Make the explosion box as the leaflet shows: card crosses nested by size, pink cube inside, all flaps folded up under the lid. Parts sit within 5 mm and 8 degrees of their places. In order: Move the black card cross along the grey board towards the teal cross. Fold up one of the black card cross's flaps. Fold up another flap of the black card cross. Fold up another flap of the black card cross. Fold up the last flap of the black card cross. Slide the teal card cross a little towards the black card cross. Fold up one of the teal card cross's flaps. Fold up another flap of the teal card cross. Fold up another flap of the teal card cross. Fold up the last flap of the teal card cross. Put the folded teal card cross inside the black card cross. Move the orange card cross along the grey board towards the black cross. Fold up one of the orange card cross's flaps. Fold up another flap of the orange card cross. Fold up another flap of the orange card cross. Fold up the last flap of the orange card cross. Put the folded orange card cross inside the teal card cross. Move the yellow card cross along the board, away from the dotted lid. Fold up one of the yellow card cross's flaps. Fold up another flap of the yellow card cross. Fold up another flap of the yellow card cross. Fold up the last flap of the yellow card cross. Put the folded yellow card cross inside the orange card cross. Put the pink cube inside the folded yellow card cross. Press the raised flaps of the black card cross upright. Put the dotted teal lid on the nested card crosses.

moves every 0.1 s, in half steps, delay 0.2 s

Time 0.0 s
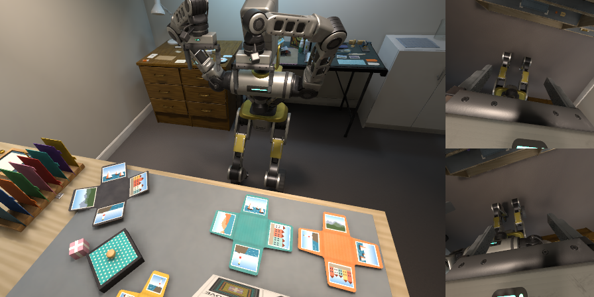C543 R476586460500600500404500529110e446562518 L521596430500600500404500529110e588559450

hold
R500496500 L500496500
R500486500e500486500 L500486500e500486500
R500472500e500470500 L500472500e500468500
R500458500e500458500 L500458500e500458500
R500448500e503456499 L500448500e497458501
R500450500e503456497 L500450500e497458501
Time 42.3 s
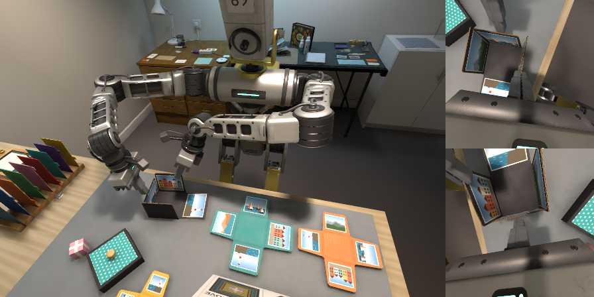C543 R424640355519598497489499401026e395583426 L452637367452587492511516598014e546577348

R499460502494498489500
R508460512492498488500 L503502499
R520466524492498488500 L509500499
R534480538494500489500 L524492499502500494500
R543496548494500489500 L537486494505498489500
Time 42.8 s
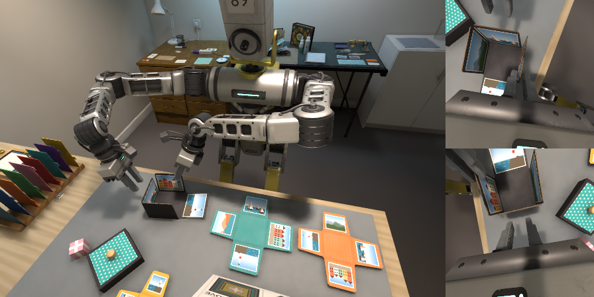C543 R425630357529595491490494401026e393583433 L453637367452587492511516598014e546577348

R546504550492498488500 L549494482506498485500
R542510546492498488500 L559508468504498484500
R530522528494498489500 L564528455504498484500
R515532511494498489500 L564542446507498483500
R506534502494498489500 L562546441507500483500e545520486
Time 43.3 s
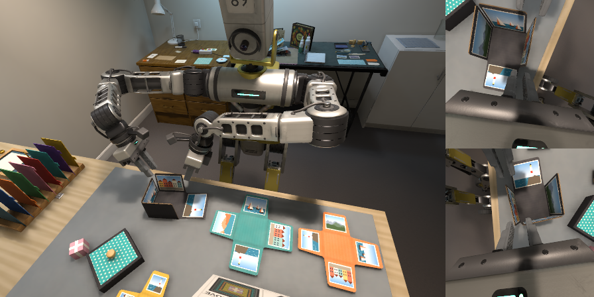C543 R436632369539591485490488401026e392587445 L467638361463593495511510599014e556577345

R498528499494500489482 L561546443506500485486e539518490
R498516499 L546546457504498486500
R498504499498500499492 L531548472504498484500
L514540486504498484500
L502532494504498484500
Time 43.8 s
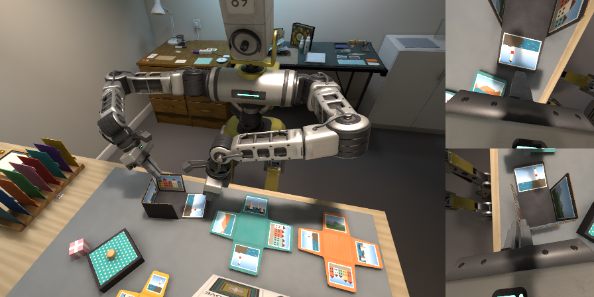C543 R436638369545587482489485402001e391590448 L480651349476597500511503599000e564583343

L487518501
L479506504
L483490504
L490478502
R503500499 L488468502
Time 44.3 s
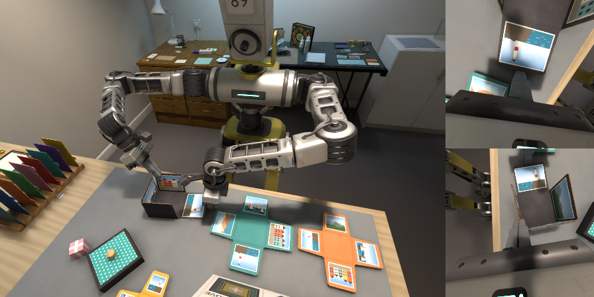C543 R436637369545588481490485402001e391590449 L478655348483599502510500599000e558585343

L484462502
L477460503
L472458504e475480509
L464460504e467480512
L452464506e456484516
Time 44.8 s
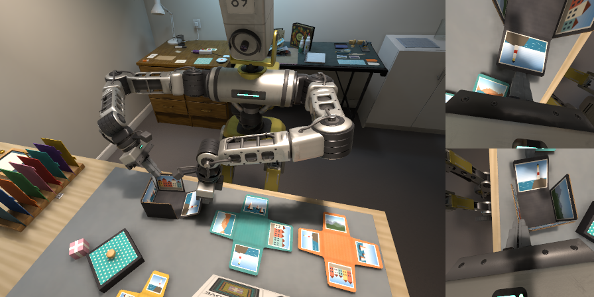C543 R436637369544588481489485402001e391589448 L474646349483599502510500599000e554581345

L440472508e443492522
L432482508e436498528
L432504508501500503500
L436524508502500505500
L443534506501500507500
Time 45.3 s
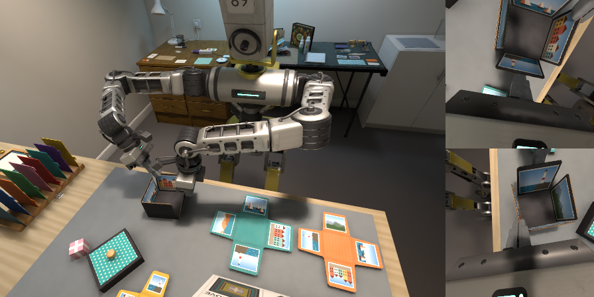C543 R436637369545588481489484402001e391589448 L458639350483598502511500599000e539580351

L450536505499500508500
L461540505499500508500
L471540503500500506500
L480536500
L487530501
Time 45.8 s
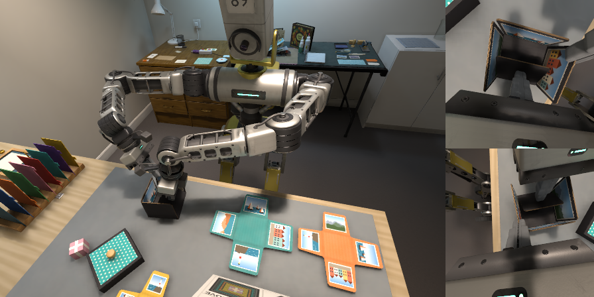C543 R436637369545588481490485402001e391589448 L446649352477597503511500599000e530588355

hold
L498506499
L500500500
hold
hold
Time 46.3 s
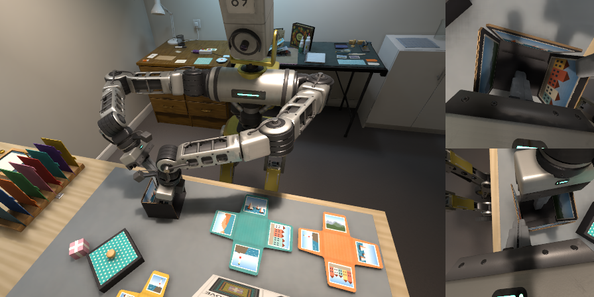C543 R436637369545588481490484402001e391589448 L444653352476597503511500599000e528591357

hold
hold
hold
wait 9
L502498501
L509482499
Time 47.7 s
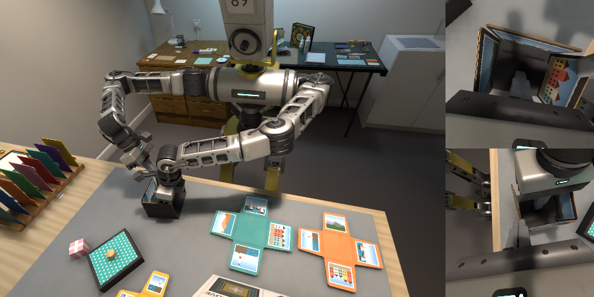C543 R436637369545588481490484402001e391589448 L444653352476597503511500599000e528591357

L516466498501500498500e515474491
L526460496500500496500e520468489
L535464495498500495500e526470485
L539466495500500496500e531472483
R501500498501500498500 L544470494500500494500e533474483
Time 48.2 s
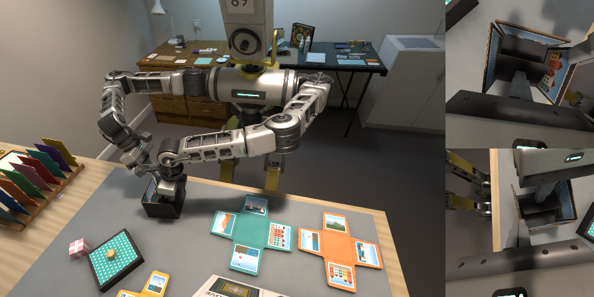C543 R436637369545587481490484402001e391589448 L450645351479598502511501599000e533585354

R500500494510500498500 L551474493500500494500e538476481
R500500489519500497500 L557478494500500496500
R500500485525500497500 L555488493501502498500
R498500484525500497500 L552496489500504500500
R498500488516500498500 L560504482500504500500
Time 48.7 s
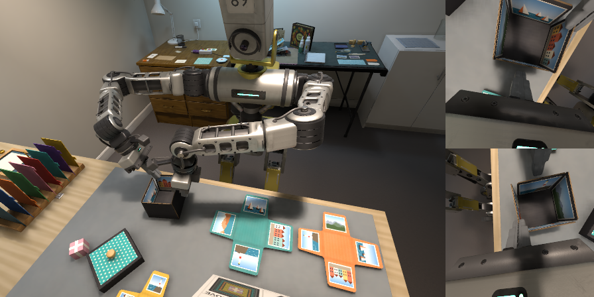C543 R436637366547588494489499401001e392588441 L464639350482598502512500599000e545579348

L573506472502504501540e572496478
L585508464502506501540
R500500500500500500513 L591508460500506500540
R499500502498500499500 L593510459500506500540
R501500503497500501500 L592508456502506501540
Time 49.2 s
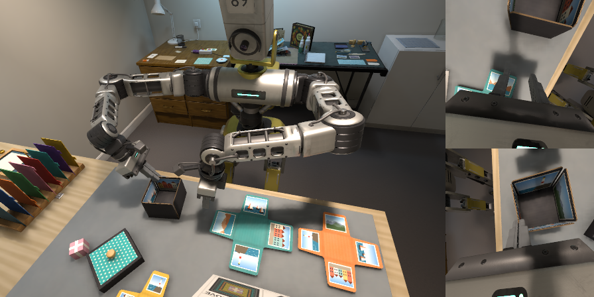C543 R436637365547588498489504401006e392587436 L483641342481598503516500599052e565579343

R501496503497500501500 L592508456502504501525e591508501
R500492500 L594508457500504500500e586502508
L593508459500506500500
L591508458
L592510456500504500500
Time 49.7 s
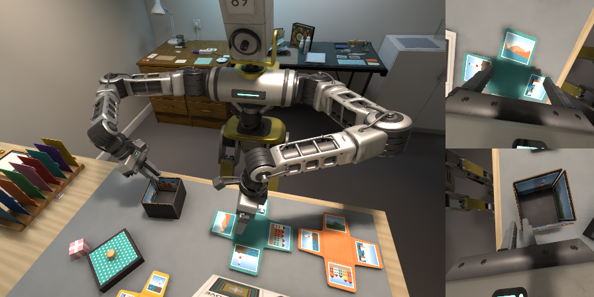C543 R436636366547588497489502401014e392587437 L508643331480598504521500598105e589582344

L591510458500506500500
R500500500 L580508464502506501500e558508522
L564510471502504501500e542506518
L542514478499504502500e527504513
Re499492502 L524518489499504502500e516508509
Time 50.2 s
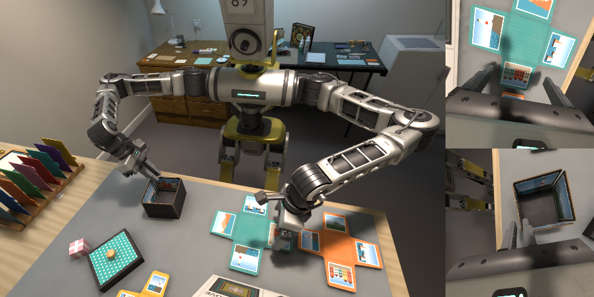C543 R436636366547588497489502401014e392587437 L530645321479598506525499597105e606585350

L511510494
L503502497
hold
hold
L499500502
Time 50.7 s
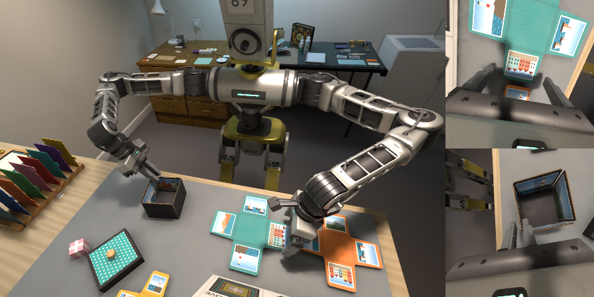C543 R436636366547588497489502401014e392586437 L534648319478597506527500596105e609586351

hold
L500506500
L500518500
L500528500
L500528500
L500524500
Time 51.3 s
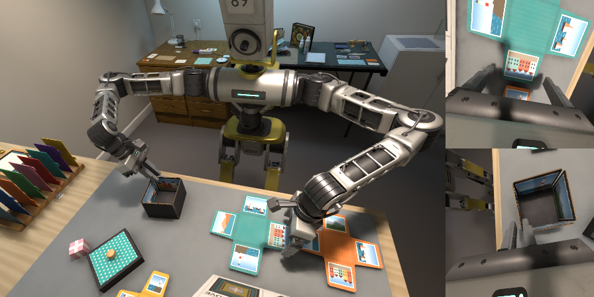C543 R436636366547588497489502401014e392586437 L534651319478597506527500596105e608588351

L500518500
L500512500
hold
hold
L500500500500500500479
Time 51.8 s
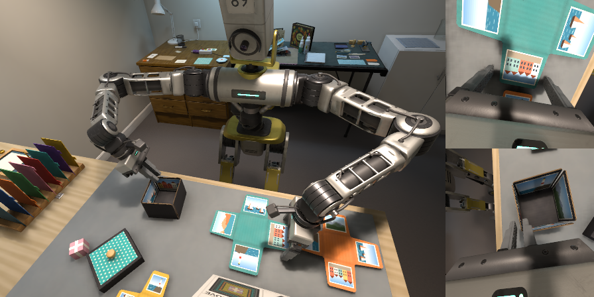C543 R436636366547588497489502401014e392586437 L534655319478597506527500596105e608590350

hold
hold
hold
L500500500500500500490
hold
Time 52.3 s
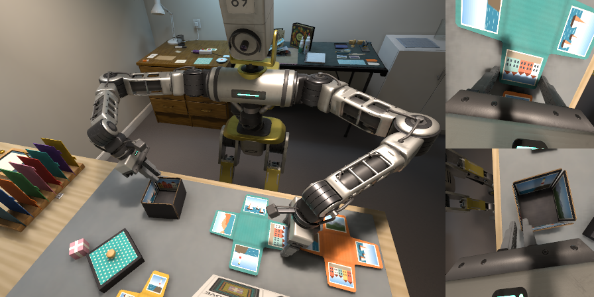C543 R436636366547588497489502401014e392586437 L534655319478597506527500596084e608590350

hold
hold
L500500500500500500493
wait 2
L498496504
L495492507
L490494513
L486498518
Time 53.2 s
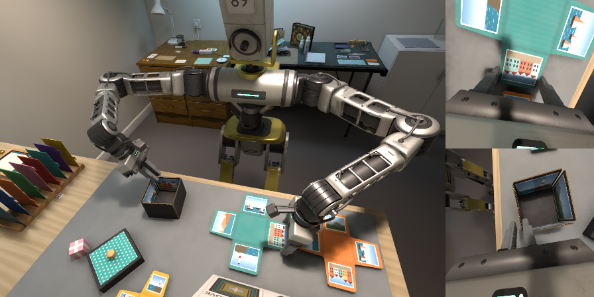C543 R436636366547588497489502401014e392586437 L533654320478597506527500596079e608589350

L483500519
L485502515
L491504511
L495506507
hold
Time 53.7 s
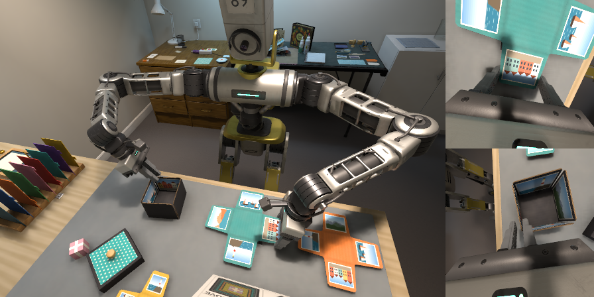C543 R436636366547588497489502401014e392586437 L530655325478597506527500596079e607589350

L500502500500500500516
hold
hold
hold
hold
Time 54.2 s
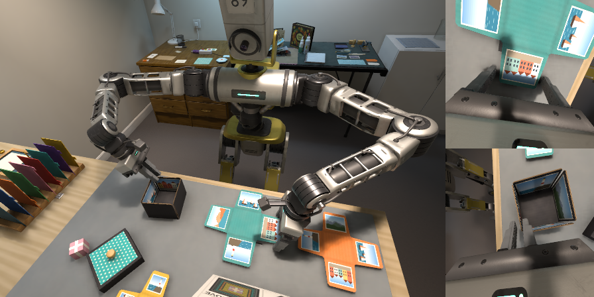C543 R436636366547588497489502401014e392586437 L530655325478597506527500596095e607590350

hold
R503480499501502503500 L495480502502500510500
R509462499500504506500 L485464505507500520500
R535460499501504509500 L466466509509502525500e509502504
R559470499501504507486e505484472 L451478514508502527460e497502501
R580484496501504507500e509484463 L453490513506500526460e500512500
R590498497501504507500 L466498509506500522460
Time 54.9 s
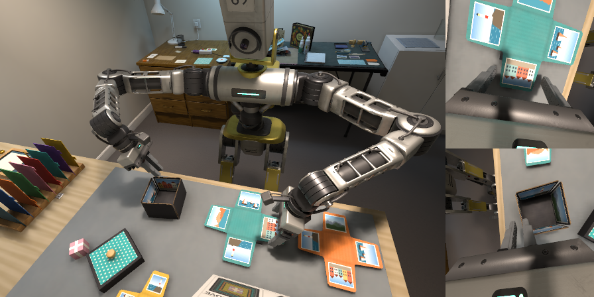C543 R443629365542591496486502401000e393582434 L523649326462592511528500596080e609590351

R597496495501504507500 L483498504505500515475
R599498496501504507500 L495500502
R597500497501504507500
R597500497500504506500 L500500500
R597500497500504504500e544464427
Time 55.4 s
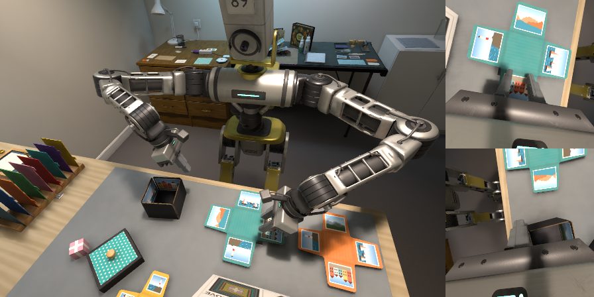C543 R468628365535594496483502402000e398577418 L518648328452587514527500596030e609593351

R597500497502504505500
R597502495501504507500 L500500500
R596508495501504507500
R588528496500504506500e572480431
R579548498500504506500e575490436
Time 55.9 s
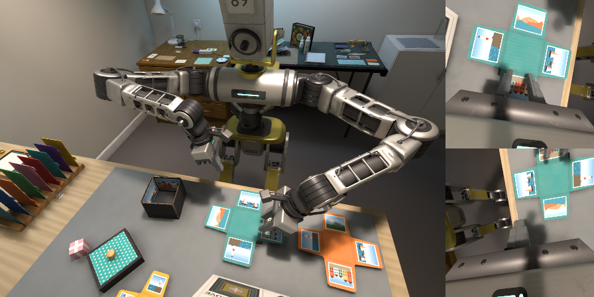C543 R494629364528596496479502402000e414568398 L518648328452587514527500596030e609593351

R572562498501504507500e573502440
R565568499501504507500
R556560500501504507500
R546548498500504506500
R533536499500504506500
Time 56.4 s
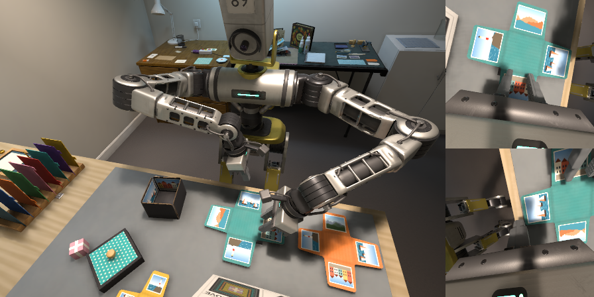C543 R515646364520598496475501403000e435569382 L518648328452587514527500596030e609593351

R522524499500504506500
R511512500
hold
hold
R500500500
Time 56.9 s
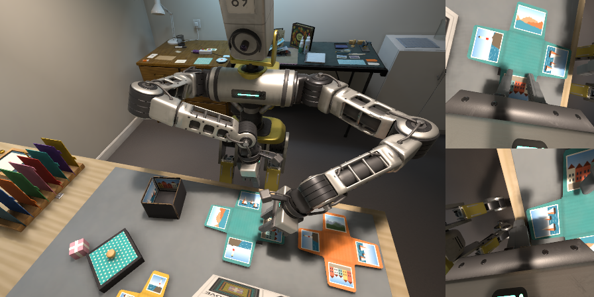C543 R519650364517598495472500404000e443571378 L518648328452587514527500596030e609593351

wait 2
R500506500502500501500 L499508497
R498512499 L497516497
R499518497 L497516497
R499520497 L500512496
R499516497 L499512497
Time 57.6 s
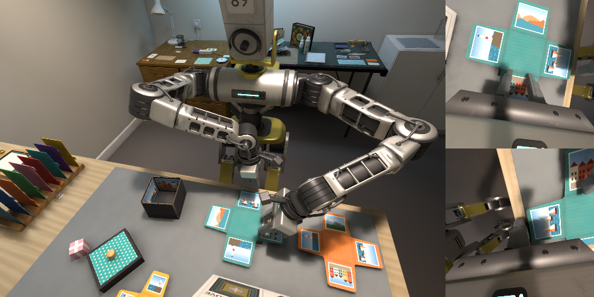C543 R519653364517599496473500404000e443572377 L518651327452587514527500596030e609594351

R498512495 L500514500
R496506488
R494502482e497498501
R495492487
R498480490
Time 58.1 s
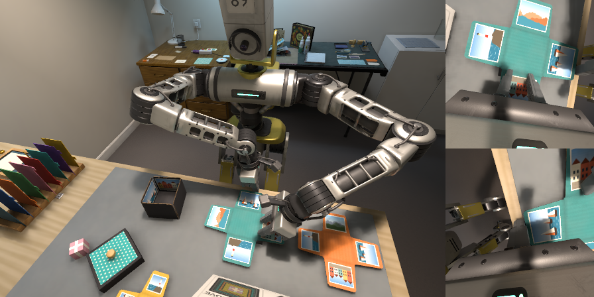C543 R518655361517599496473501404000e443574377 L518652327452587513527500596030e608595351

R498468488
R497462486
R495458481
R493454475
R491454464
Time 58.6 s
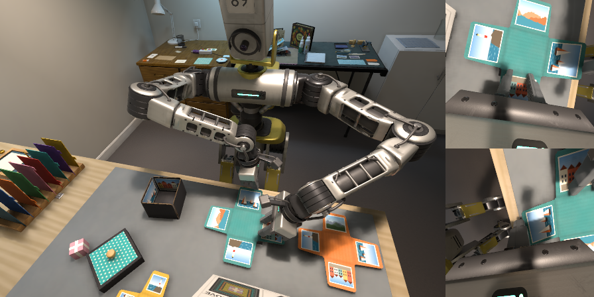C543 R517646359517599496473501404000e442571378 L518652326452587513527501596029e609595351

R489460454
R485470444e497494503
R480484435e501504498
R480500435e504512495
R482514438
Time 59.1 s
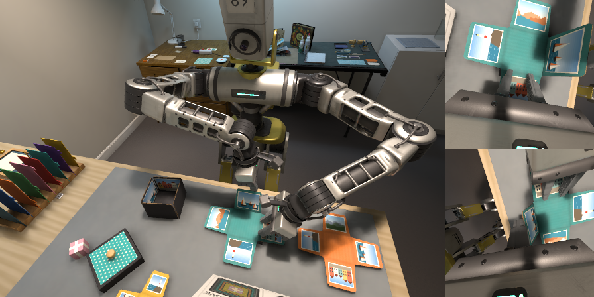C543 R513638345517598496473501404000e440569379 L518652326452587513527500596029e609594350

R484526445
R484534454
R488538462
R491538470
R495536481
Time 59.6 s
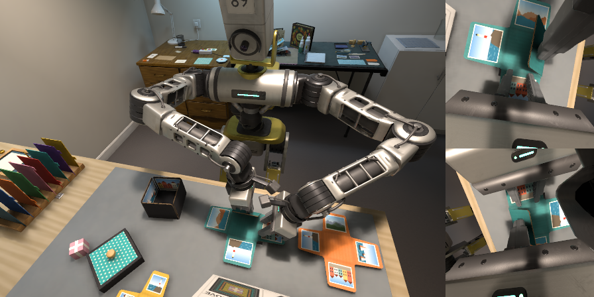C543 R510645334517599496473501404000e443576376 L518652326452587513527500596029e609595351

R496530488
R498518495
hold
hold
R500500500
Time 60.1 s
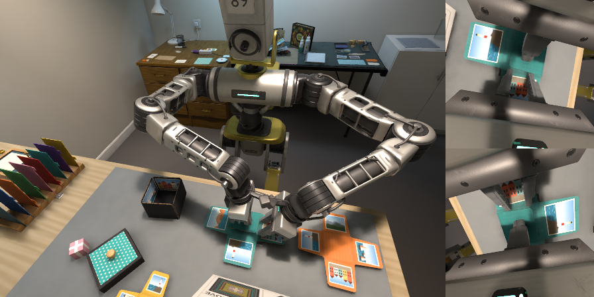C543 R509651331517598496473500404000e443581375 L518652327452587513527500596029e609595351

hold
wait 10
R503482508e498482504
R505462515e494468508
R508456523
R510462528
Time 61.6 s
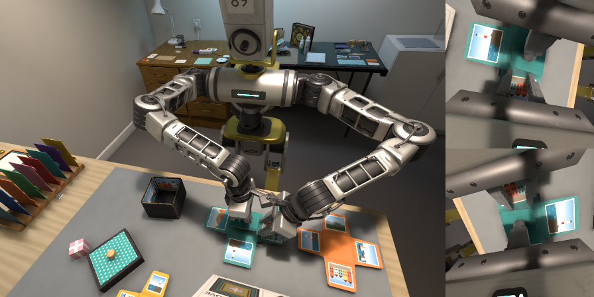C543 R509647332517598495473500404000e443577376 L518652327452587513527500596029e609595351

R511466535
R513470542
R516480550
R515486552500500500500
R511470537497500501500e496466514
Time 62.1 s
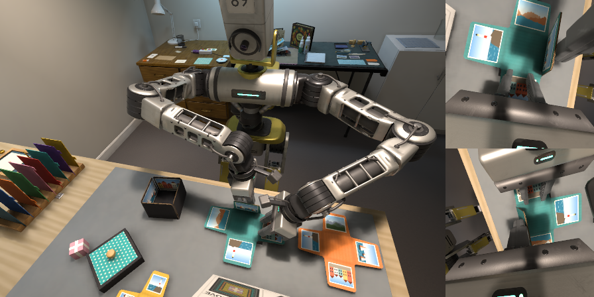C543 R513638344517599495473500404000e441571379 L518652327452587513527500596029e609595351

R504456512493500501500
R492464468493500501500
R480484433493498501500
R475506414492498503500
R474522411492500503500e518524484
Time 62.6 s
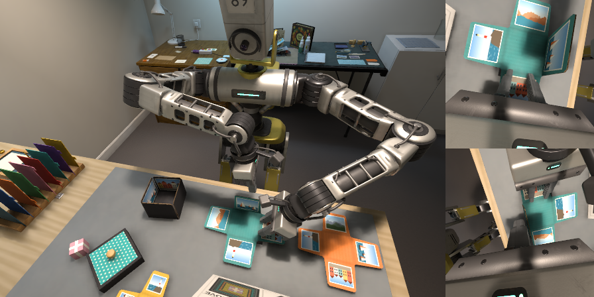C543 R511631338516598489473494404000e441566380 L518652327452587513527500596030e609595351

R476534412492500503500e520528484
R475540414490500502500e523534481
R475544416490500502500e523540481
R475542414490500502500e529540482
R475542414490498502500
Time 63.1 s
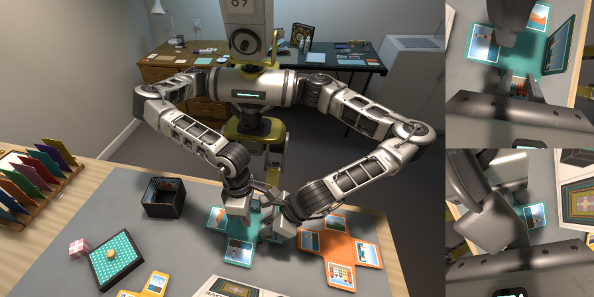C543 R505640315513598482473486405000e446575376 L518652327452587513527500596030e609595351

R478544417490498502500
R482544434490500502500
R488542452490500504500
R492538473490500504500
R498532490490500502500
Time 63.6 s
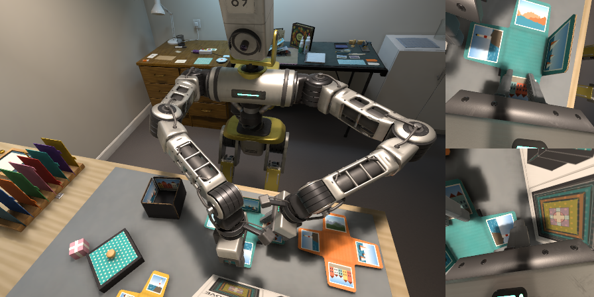C543 R500651298511596475475478406000e456587372 L518652327452587514527500596030e609595351

R503518508
R506504518
R503490514
R503482508e497478503
R505470509 L500508500
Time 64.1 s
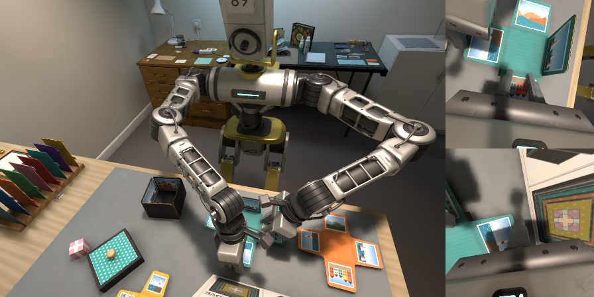C543 R500653299510595471475474407000e453587372 L518652327452587514528500596030e609595350

R508460512503498499500
R509456519510498496500
R511456524520498493500
R512458533525500493500
R513464542525500493500
